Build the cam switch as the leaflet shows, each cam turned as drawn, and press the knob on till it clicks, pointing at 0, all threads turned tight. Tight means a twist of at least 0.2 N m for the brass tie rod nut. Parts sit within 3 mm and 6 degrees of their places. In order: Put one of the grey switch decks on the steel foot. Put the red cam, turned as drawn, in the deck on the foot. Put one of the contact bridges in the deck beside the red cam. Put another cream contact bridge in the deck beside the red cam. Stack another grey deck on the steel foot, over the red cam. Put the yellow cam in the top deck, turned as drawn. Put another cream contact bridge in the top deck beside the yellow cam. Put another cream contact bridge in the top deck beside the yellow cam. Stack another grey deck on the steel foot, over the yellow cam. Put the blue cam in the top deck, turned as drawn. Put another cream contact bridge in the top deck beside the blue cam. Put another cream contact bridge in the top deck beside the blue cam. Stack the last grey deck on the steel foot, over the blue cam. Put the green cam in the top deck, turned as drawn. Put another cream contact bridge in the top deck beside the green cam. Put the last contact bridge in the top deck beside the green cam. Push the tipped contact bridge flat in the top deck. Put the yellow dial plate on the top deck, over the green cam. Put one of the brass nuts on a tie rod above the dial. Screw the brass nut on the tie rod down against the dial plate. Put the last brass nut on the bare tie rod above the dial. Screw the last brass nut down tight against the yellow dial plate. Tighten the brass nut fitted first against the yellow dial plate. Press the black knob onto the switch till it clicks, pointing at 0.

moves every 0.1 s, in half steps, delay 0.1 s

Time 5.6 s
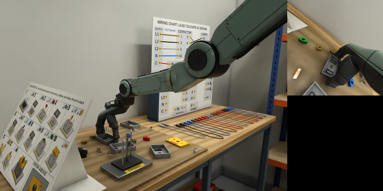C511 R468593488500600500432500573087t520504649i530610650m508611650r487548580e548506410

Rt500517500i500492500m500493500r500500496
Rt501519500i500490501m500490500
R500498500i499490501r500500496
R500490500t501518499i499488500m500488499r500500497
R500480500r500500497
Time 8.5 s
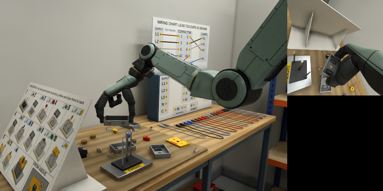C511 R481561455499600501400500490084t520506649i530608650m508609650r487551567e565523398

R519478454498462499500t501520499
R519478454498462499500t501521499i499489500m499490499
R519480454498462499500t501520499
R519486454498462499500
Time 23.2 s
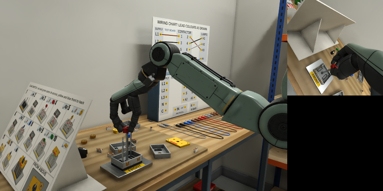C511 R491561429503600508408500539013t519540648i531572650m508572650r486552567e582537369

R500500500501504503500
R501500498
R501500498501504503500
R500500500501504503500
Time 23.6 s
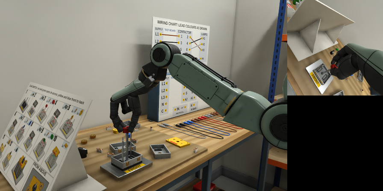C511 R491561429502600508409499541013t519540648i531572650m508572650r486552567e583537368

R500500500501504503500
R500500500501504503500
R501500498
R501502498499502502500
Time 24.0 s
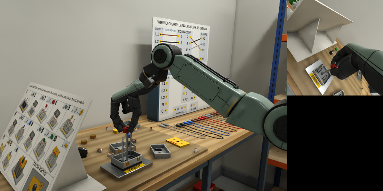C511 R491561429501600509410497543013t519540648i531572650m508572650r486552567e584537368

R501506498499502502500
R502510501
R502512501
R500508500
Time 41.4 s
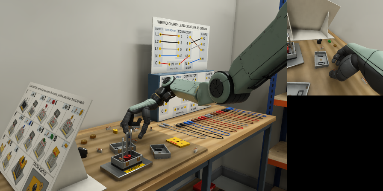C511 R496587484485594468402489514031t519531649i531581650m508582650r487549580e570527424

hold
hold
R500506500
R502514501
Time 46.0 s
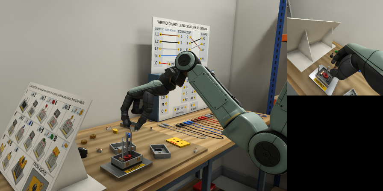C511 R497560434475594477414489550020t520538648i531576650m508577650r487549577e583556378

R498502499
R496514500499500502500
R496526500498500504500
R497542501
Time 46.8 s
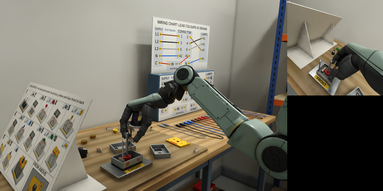C511 R496572434473593476414489550020t520538648i531576650m508577650r487549577e587557373

R503542499500502500500
R504528497
R504518497
R503508499
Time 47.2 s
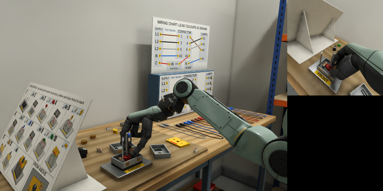C511 R496582434473593476415489551020t520538648i531576650m508577650r487549577e589558370

hold
hold
R502498501500498500500
hold
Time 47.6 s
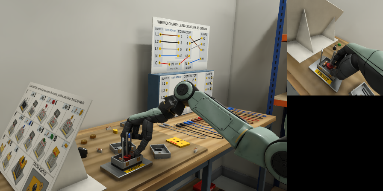C511 R496583434473593476415489551020t520538648i531576650m508577650r487549577e589558370

hold
hold
Rt500501500m500499500
Rt500501500m500499500
Rt500499500i500501500m500501500
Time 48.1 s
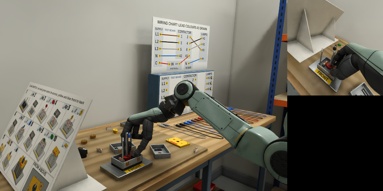C511 R497583434473593476414489550020t520538648i531576650m508577650r487549577e589558370

hold
Rt500498500i500502500m500502500
Rt500498500
hold
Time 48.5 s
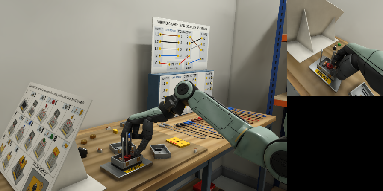C511 R497583434473593476414489550022t520537648i531578650m508578650r487549577e589558370

Rt500497500
hold
hold
hold
R498486499t500497501
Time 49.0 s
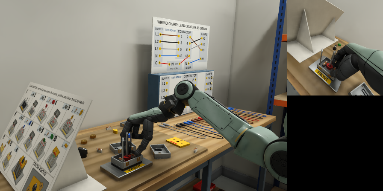C511 R496583434473593476414488550024t520536648i531579650m508579650r487549577e589558370

R496468500
R496446500r500500501
R498432499r500500502
R500424500
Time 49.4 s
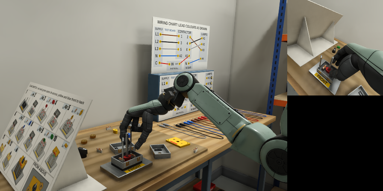C511 R496572434473593476414488550027t520533649i531579650m508579650r487549578e587557373

R503422504501496498500r500500502
R511430514502488496500
R521446529503480495500t500499500i500501500m500501500
R527478539506474492500t500496500i500505500m500504500
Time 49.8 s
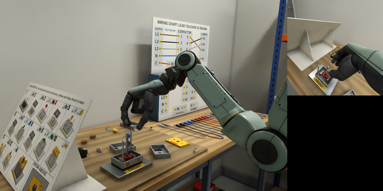C511 R498558436476594476411489545027t520533649i531579650m508579650r487549580e583556379

R533506541507470490500t500492500i500508500m500508500
R534526542509470491500t500490500i500510500m500510500
R536536543510468494500t500489500i500511500m500511500
R536544543510468494500t500489500i500511500m500511500
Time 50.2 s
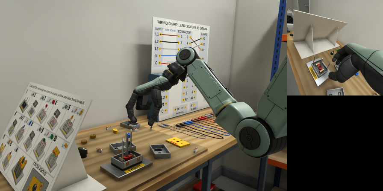C511 R505561445487597478403492524045t519524649i531588650m508589650r487549580e580552390

R536550543511468492500t500489500i500511500m500511500
R536552543511468492500t500491500i500509500m500508500
R538552544513470493500i500505500
R535550541512472495500
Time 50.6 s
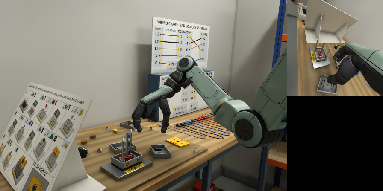C511 R515573456498599485400497496071t519511649i531602650m508601650r487549580e580548398

R532548534511474497500
R523540525510480498500
R514530516505488498500
R508516506504494497500
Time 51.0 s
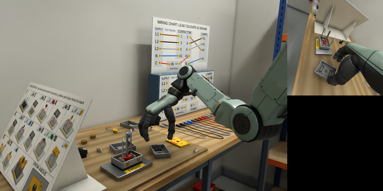C511 R520581462501600490402499481072t519511649i531602650m508602650r487549580e581547401

R502504501
hold
hold
R500516500
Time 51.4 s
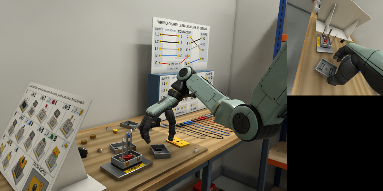C511 R520583462502600492402500480072t519511649i531602650m508602650r487549580e581547402

R501534498
R500538496
R500534496
R501528498
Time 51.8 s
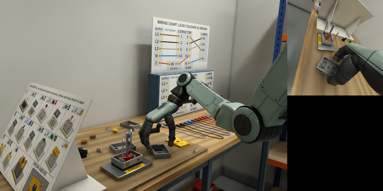C511 R521590462502600491402500480072t519511649i531602650m508602650r487549580e581548400

R501522498
R500512500
Rm500501500
hold
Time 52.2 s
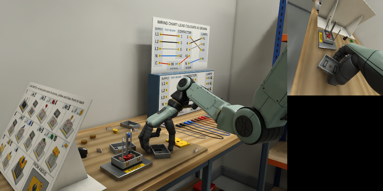C511 R521593462502600492402500480072t519511649i531602650m508601650r487549580e581548399

Rt500502500i500499500m500498500
Rt500505500i500495500m500495500
Rt500509500i500492500
Rt500504500i500495500
Rt500503500i500495500m500495500
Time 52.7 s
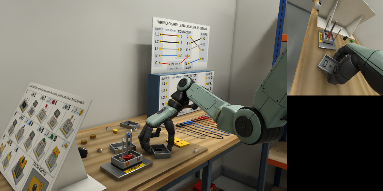C511 R520593462501600492402500480063t519516649i531596650m509600650r487549580e581548399

Rt500503500
hold
Rt500499500i499500500m499495500
hold
Rm499495500
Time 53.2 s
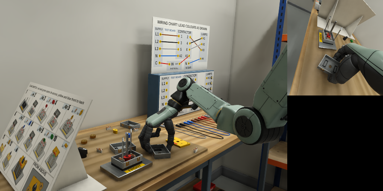C511 R520593462501600492402500480061t519516649i530594650m508598650r487549580e581548399

Rm500495500
hold
Rm500495500
Rt501507499i500496499m500497499r500500499
R503504499t501514498i500493499m499494499r500500496
Rt501520497i500490499m499491498
R503500499r500500496
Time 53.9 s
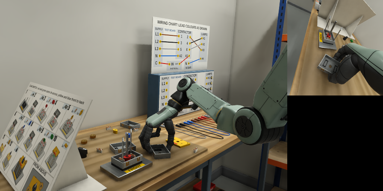C511 R520593462501600492402500480056t519519648i531594650m508596649r487549577e581548399

R502492501t502518497i499487498m500490498r500500497
R502482501r500500497
R499474502r500500497
R499474502m500492499r500501497
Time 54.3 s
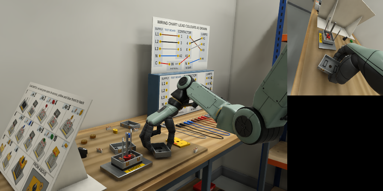C511 R521590462502600492402500480055t519519648i531593650m508594649r487549573e581548400

R500484500
R500494500t502519497r500501497
hold
hold
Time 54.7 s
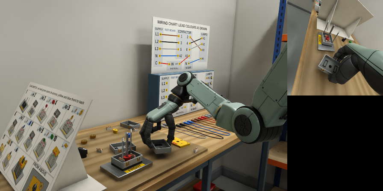C511 R521588462502600492402500480055t519519648i531593650m508594650r487550570e581548400

R494482495499506502500t502517498i499489499m500493499r499501498
R488462487499514502500i499490499
R480446478500522500500t502516498m500494499r500502499
R473438470501530498500t502515498i499491499
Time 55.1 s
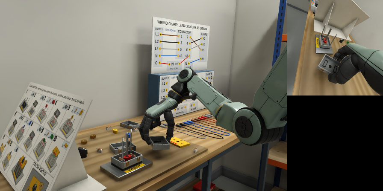C511 R518580459501600491401500490055t519519649i531593650m509593650r486551567e581549398

R469436464500534500500t501512499i499493499m500496499
R467438463500538500500t501511499
R465440462498538499500t501510499m500497499
R465442462500538500500t501511499
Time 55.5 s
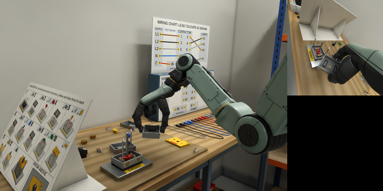C511 R512568452499600492401500514056t519519649i531593650m509593650r487552567e580551392

R465444462500538500500t501514498i499492499m500496499
R465444462500538500500t502515498i499491499m499495499
R465446462500538500500t502516498m499494499
R465454462499538502500
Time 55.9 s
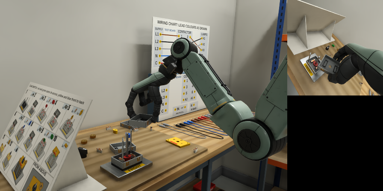C511 R503554443497600493411500545055t520519649i531593650m508594649r487552567e576552386

R465466462499538502500t501515498
R467484463498536499500m500495499
R470518467498532499500
R476548472500526500500
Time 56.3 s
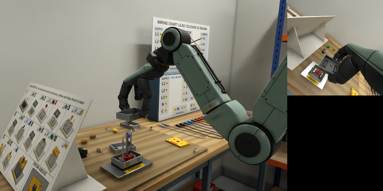C511 R497550436494600493425500566055t520519649i531593650m508593649r487552567e572552382

R487554482500514500500t501514498
R496544494500506500500
R500524500
hold
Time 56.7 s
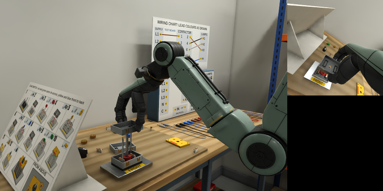C511 R494561433494600494432501573055t520519649i531593650m508593649r487552567e576555375

R500500500
hold
hold
R500500500502498501500
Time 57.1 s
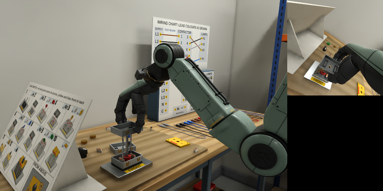C511 R494561433494600494432501573055t520519649i531593650m508593649r487552567e576555375

R500502500501498503500
R500506500499498502500
R502510501
R500512500
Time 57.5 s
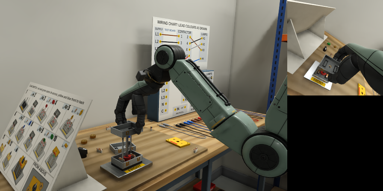C511 R494562433493600494431500572055t520519649i531593650m508593649r487552567e577555374

R500514500
R500524500
R500538500
R501548498
